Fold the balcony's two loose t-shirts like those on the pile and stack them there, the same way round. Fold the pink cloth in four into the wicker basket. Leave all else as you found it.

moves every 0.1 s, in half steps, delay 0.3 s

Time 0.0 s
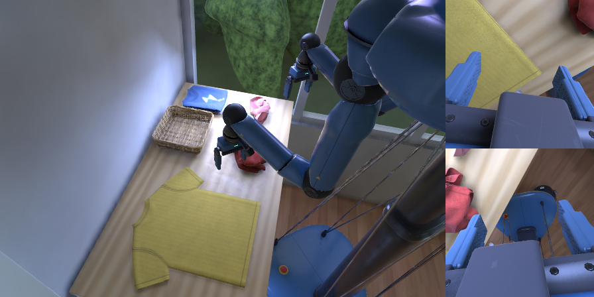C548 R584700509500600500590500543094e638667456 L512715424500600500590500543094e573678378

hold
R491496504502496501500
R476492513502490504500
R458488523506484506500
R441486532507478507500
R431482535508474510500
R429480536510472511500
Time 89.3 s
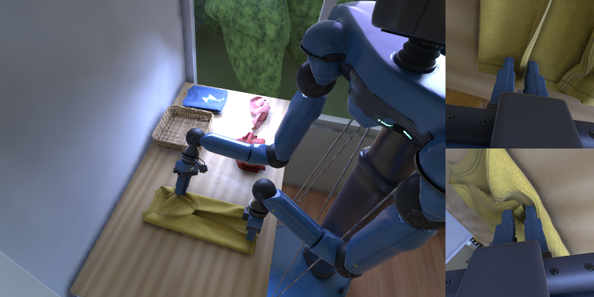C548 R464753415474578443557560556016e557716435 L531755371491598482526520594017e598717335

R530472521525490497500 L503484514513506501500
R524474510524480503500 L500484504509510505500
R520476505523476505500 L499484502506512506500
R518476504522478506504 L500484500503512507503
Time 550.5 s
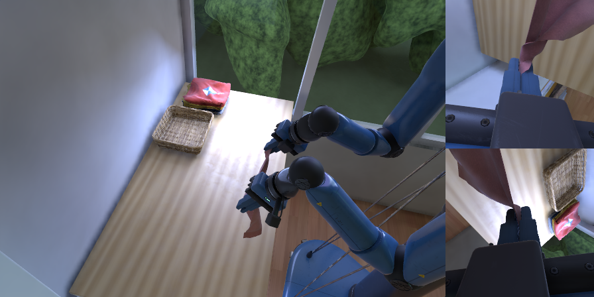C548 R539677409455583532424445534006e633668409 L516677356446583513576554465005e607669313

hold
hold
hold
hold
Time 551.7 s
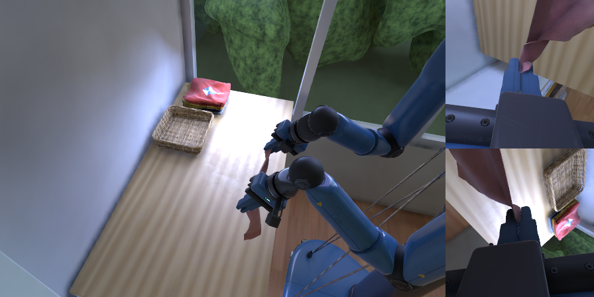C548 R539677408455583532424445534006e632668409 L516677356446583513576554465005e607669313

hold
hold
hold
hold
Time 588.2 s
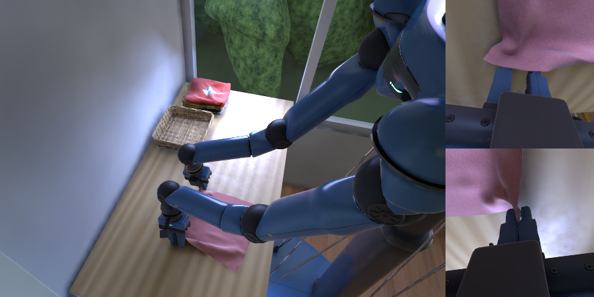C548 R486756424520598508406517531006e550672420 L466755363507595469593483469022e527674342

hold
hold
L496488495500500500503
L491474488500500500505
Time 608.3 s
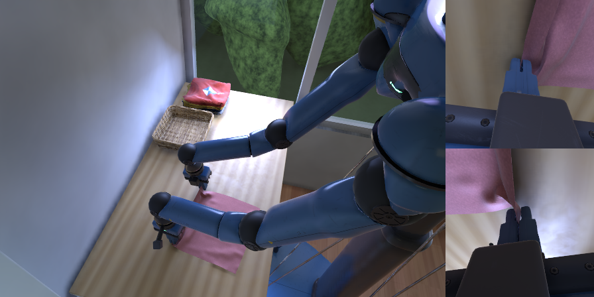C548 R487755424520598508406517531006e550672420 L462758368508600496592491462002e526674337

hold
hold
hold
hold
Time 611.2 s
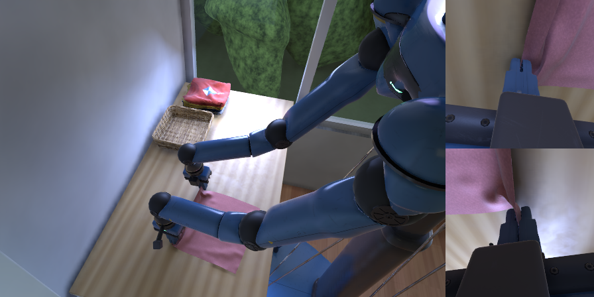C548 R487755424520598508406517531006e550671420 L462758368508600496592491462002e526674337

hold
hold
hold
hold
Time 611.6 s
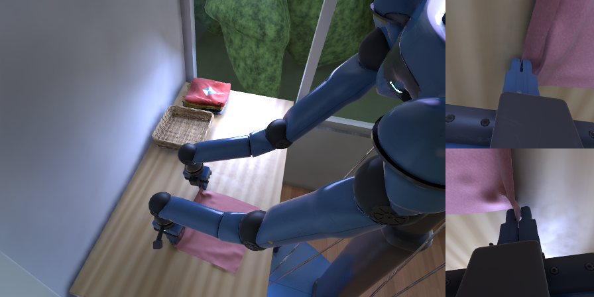C548 R487755424520598508406517531006e550672420 L462758368508600496592491462002e526674337

hold
hold
hold
hold
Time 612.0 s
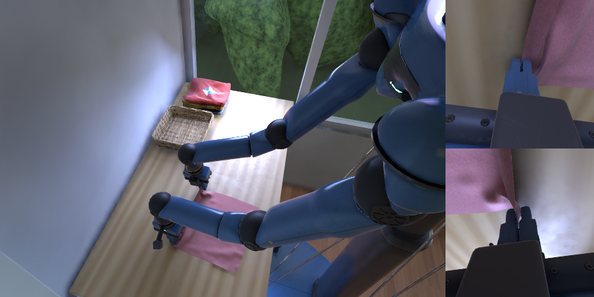C548 R487755424520598508406517531006e550672420 L462758368508600496592491462002e526674337

hold
hold
hold
hold
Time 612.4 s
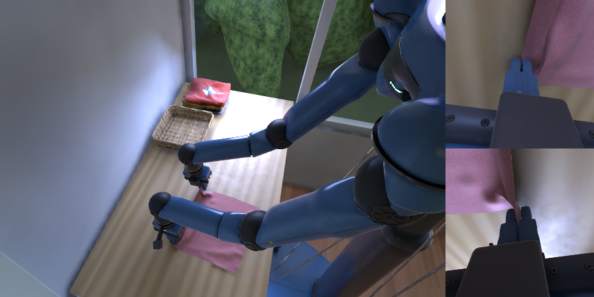C548 R487755424520598508406517531006e550672420 L462758368508600496592491462002e526674337

hold
hold
hold
hold
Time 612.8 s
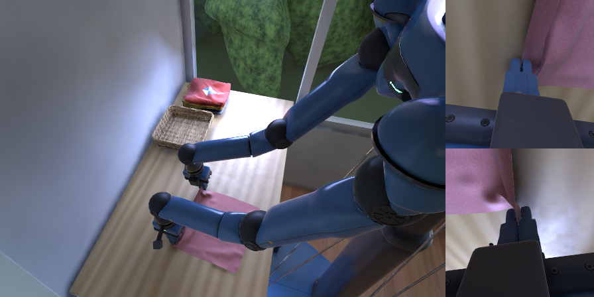C548 R487755424520598508406517531006e550672420 L462758368508600496592491462002e526674337

hold
hold
hold
hold
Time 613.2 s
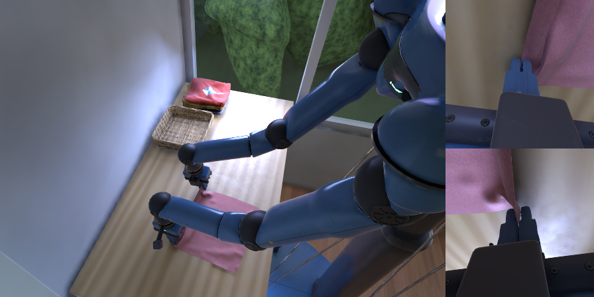C548 R487755424520598508406517531006e550672420 L462758368508600496592491462002e526674337

hold
hold
hold
hold
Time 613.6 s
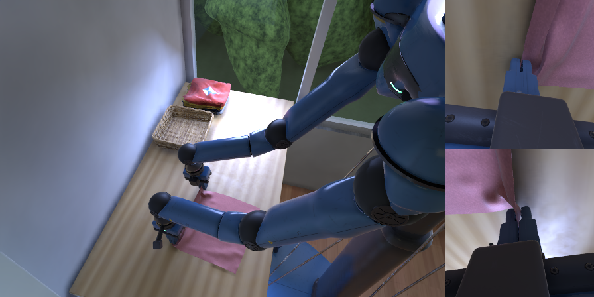C548 R487755424520598508406517531006e550672420 L462758368508600496592491462002e526674337

hold
hold
R500498500 L501500498502500501500
R503490499501500503500 L504492498502500504500
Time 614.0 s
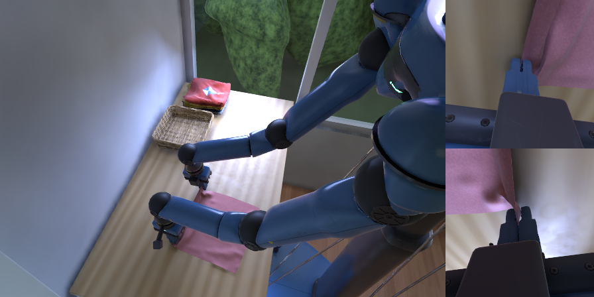C548 R486755424520598508406517531006e550672420 L462758368508600496592491462002e526674337

R507478497500500507500 L507480497503500507500
R514468492501502514500 L513466494505500510500
R522460490501502517500 L518458490509500512500
R525460490500500519500 L523458489508502514500
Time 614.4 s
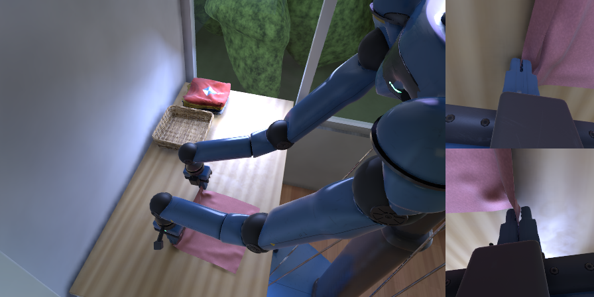C548 R487754424519598508406516531006e551672419 L462757368506600497592493462002e527676336

R526464488502500520500 L526460488508502514500
R529470487502502520500 L527464486509500515500
R530472486502502520500 L529468483509500515500
R534474483500500519500 L534472483508502514500
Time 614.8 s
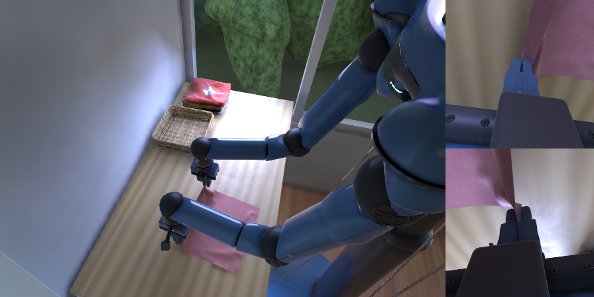C548 R492745421503600509405500532006e570682419 L468747365495600504592506461002e543683329

R538478481500500519500 L538476481508502514500
R539486482502502520500 L539484479509500515500
R541494483502502520500 L539492479509500515500
R542498481502500520500 L541498478507502516500
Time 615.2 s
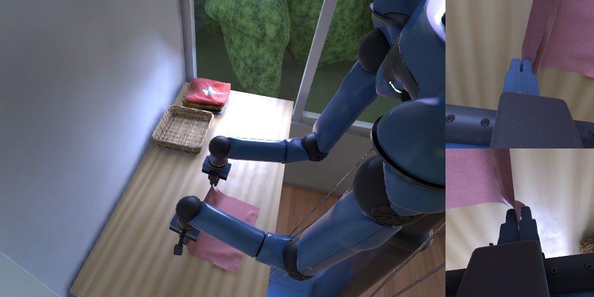C548 R498739418490599509406488532006e581685418 L474741362486598510591517462002e553686324

R543502480500500519500 L541500478507502516500
R540502480500502519500 L541500478508500514500
R539504482501502517500 L541502478508500514500
R539510482501500517500 L539508479508500514500
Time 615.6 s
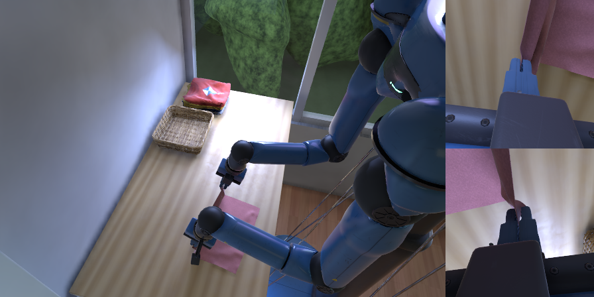C548 R508738413474596511410472533006e602687420 L484740357473595517587532462002e573687315

R539518482501500517500 L536514480507500511500
R532520487500500512500 L530516486506500509500
R521514492499500509500 L521514489503500507500
R512508496 L509508494500500504500
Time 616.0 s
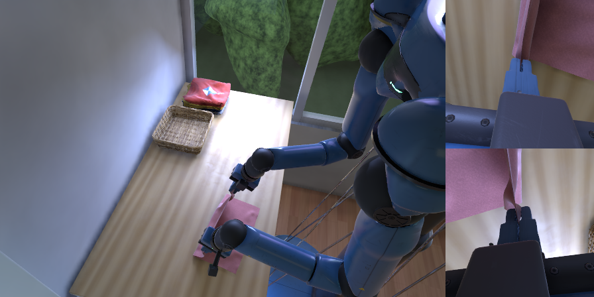C548 R516740410463592512414461533006e613686423 L492741353465591523584541464002e585685310

hold
R499502502 L498500499500500500500
hold
hold
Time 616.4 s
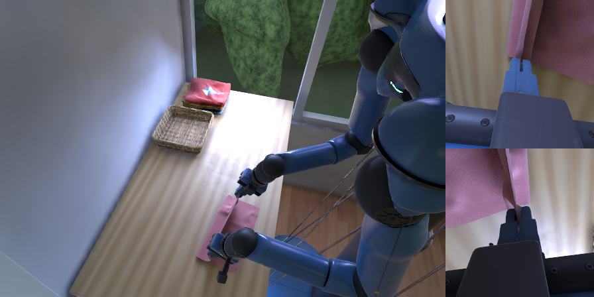C548 R520742408458590512417456533006e621685426 L496743351461589525582545465002e593683308

hold
hold
hold
hold
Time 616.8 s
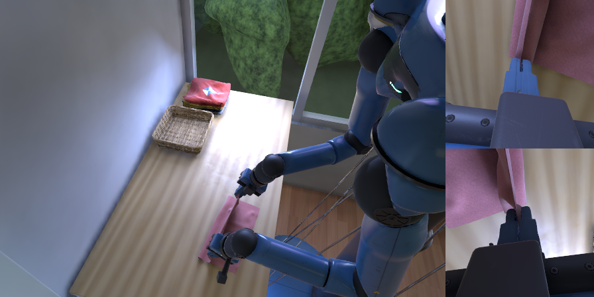C548 R520742408458590512417456533006e621685426 L496743351462589525582545465002e593683308

hold
hold
hold
hold
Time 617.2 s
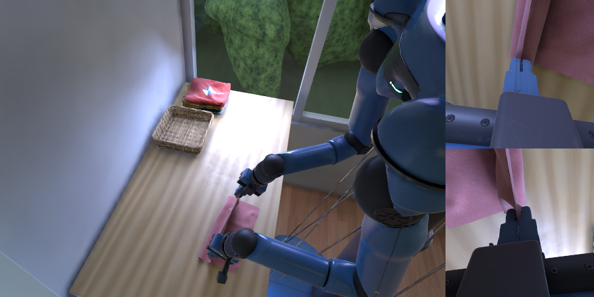C548 R520742408458590512417456533006e621685426 L496743351462589525582545465002e593683308

hold
hold
hold
hold
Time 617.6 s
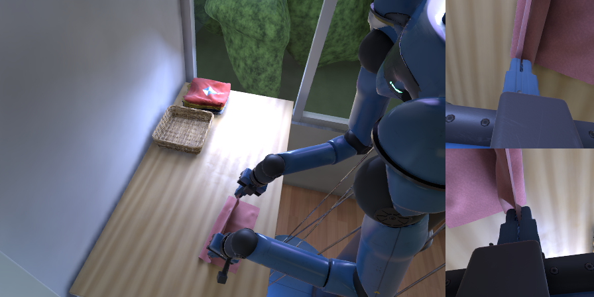C548 R520742408458590512417456533006e621685426 L496743351462589525582545465002e593683308

hold
hold
hold
hold
hold
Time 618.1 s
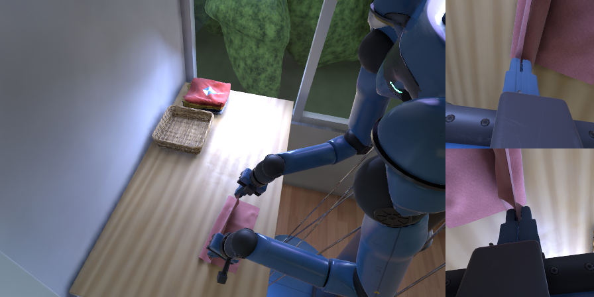C548 R520742408458590512417456533006e621685426 L496743351462589525582545465002e593683308

hold
hold
hold
hold
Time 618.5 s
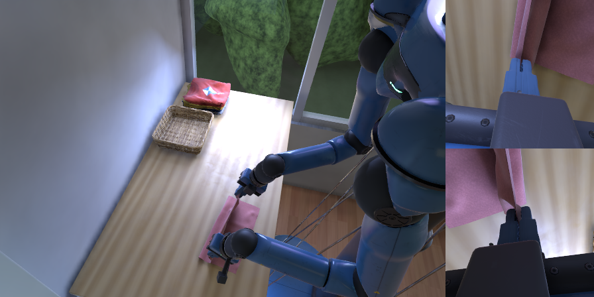C548 R520742408458590512417456533006e621685426 L496743351462589525582545465002e593683308

hold
hold
hold
hold
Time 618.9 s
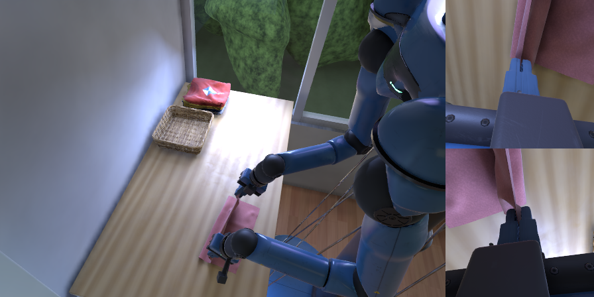C548 R520742408458590512417456533006e621685426 L496743351462589525582545465002e593683308

hold
hold
hold
hold
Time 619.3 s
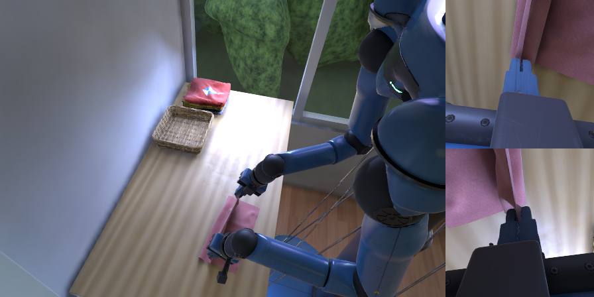C548 R520742408458590512417456533006e621685426 L496743351462589525582545465002e593683308

hold
hold
hold
hold
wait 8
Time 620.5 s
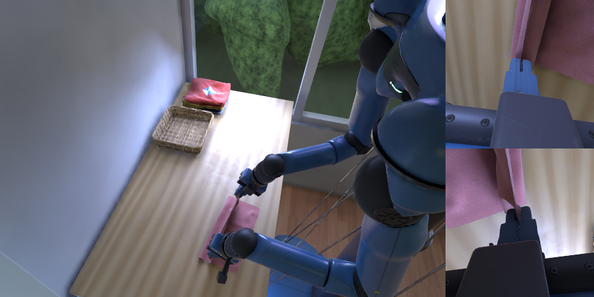C548 R520742408457590512417456533006e621685426 L496743351462589525582545465002e593683308

hold
hold
R507504500501500503500 L505502496501500503500
R514508497 L514504492
R523512493501500506500 L522508488501498506500
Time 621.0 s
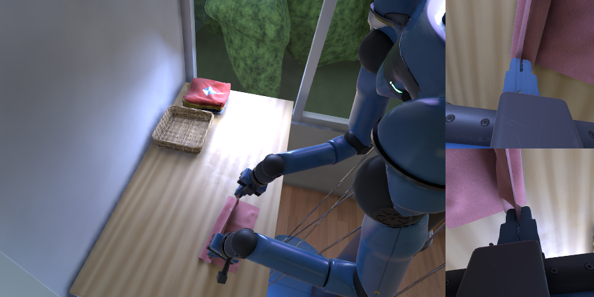C548 R520742408458590512417456533006e621685426 L496743351462589525582545465002e593683308

R529516492501498510500 L524510487502498508500
R530520490501498510500 L527514486505500508500
R527522491501500510500 L527516486505500508500
R526524492501500510500 L524520487502498508500
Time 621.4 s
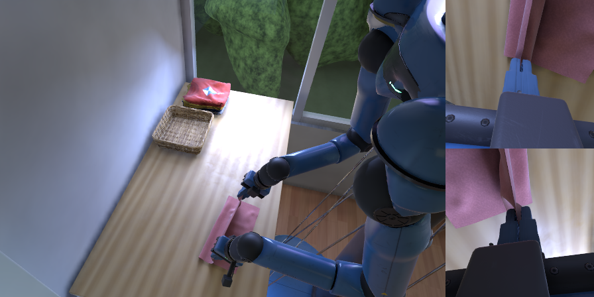C548 R523744406454588512418453533006e623684429 L499745349459587526581548466002e597682306

R525526494500498507500 L521522489502498508500
R523528493500498507500 L520526491505500508500
R520528494502500508500 L518528490505502508500
R517526496503500507500 L512524491
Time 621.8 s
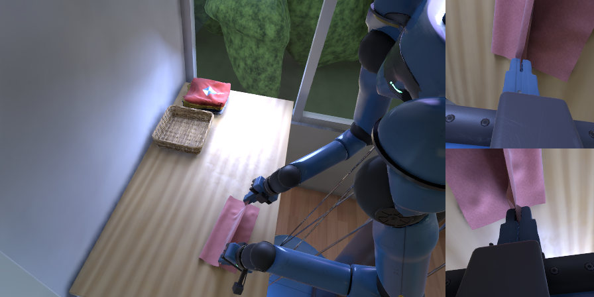C548 R529748404447584512422446532006e628682434 L505748347454584529578554468002e605678304

R513520498 L509518494502500504500
R507512500500500500500
R504506500500500500500
hold
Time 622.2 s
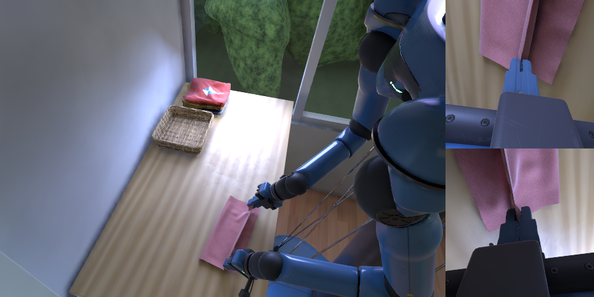C548 R533754402442581513425441531006e628681439 L509754345450580532575559469002e609676305

hold
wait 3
R501502503
hold
hold
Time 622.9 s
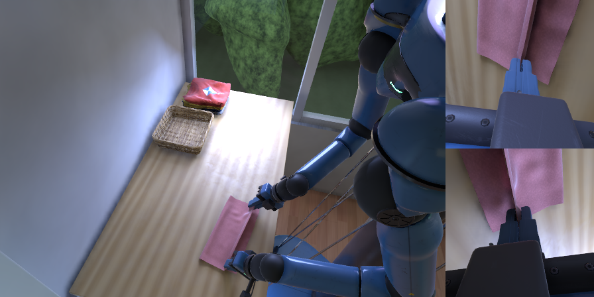C548 R533754402442580513425441531006e628681440 L510754345450580532575559469002e610676305

hold
hold
hold
hold
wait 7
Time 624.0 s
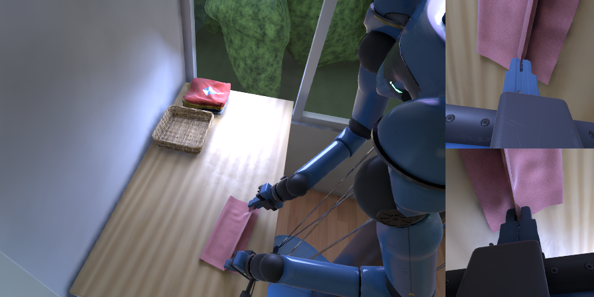C548 R533754402442580513425441531006e628681440 L510754345450580532575559469002e610676305

hold
hold
hold
hold
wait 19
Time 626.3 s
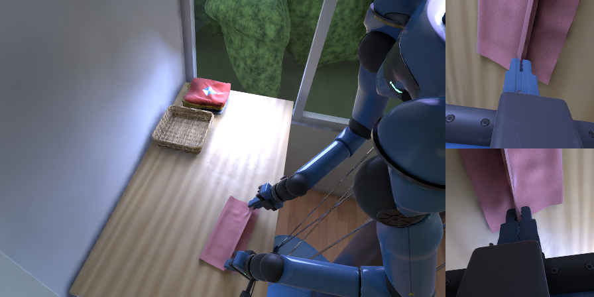C548 R533754402442580513425441531006e628681440 L510754345450580532575559469002e610676305

hold
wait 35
R505502503 L501502498
R507504504500498500500 L504504498500500500500
R510506504497498501500 L508506495501500498500
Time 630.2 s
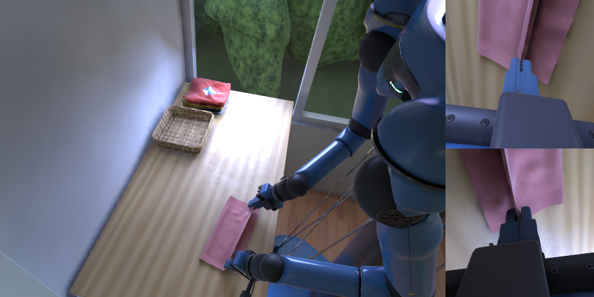C548 R533754402442580513425441531006e628681440 L510754345450580532575559469002e610676305

R514508504497498501500 L510506495501502498500
R514506504 L510504495
R510506504498498499500 L506504494500500500500
hold
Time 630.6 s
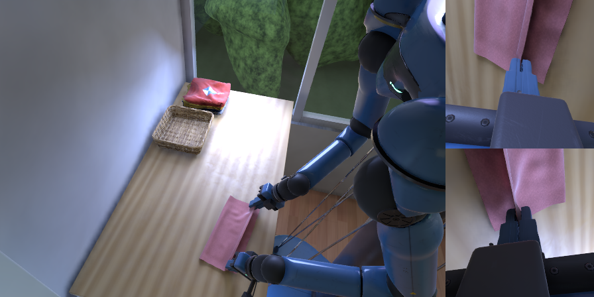C548 R535755402441580510425441531006e629680441 L512755344451580534575559469002e611675306

R504504505 L498502496500500500500
hold
hold
hold
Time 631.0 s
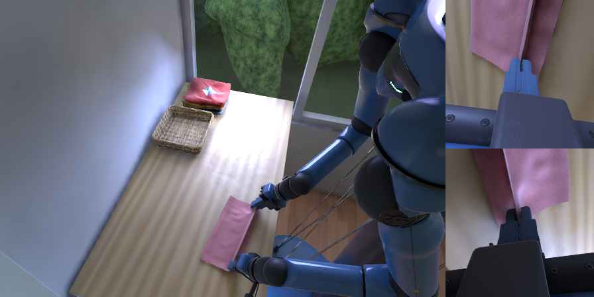C548 R536755402441580509425441531006e630680442 L513755344451580535575559469002e612675307

R504500505501502498508 L499500497500500500510
R504498505500500500510 L499498497500500500512
R507498504500500500508 L499496494
R507496504500500500512 L499494494500500500516
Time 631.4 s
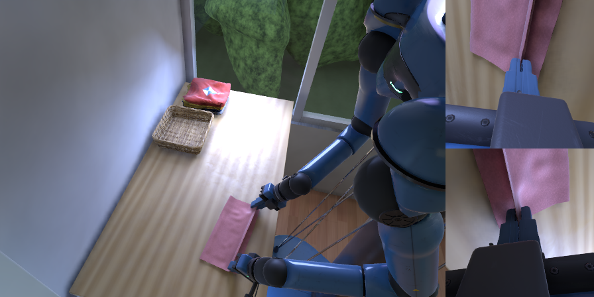C548 R536755402441580509425441531006e630680442 L513755344452580536575559469002e612675308

R507496504 L500494496
L501496498
hold
hold
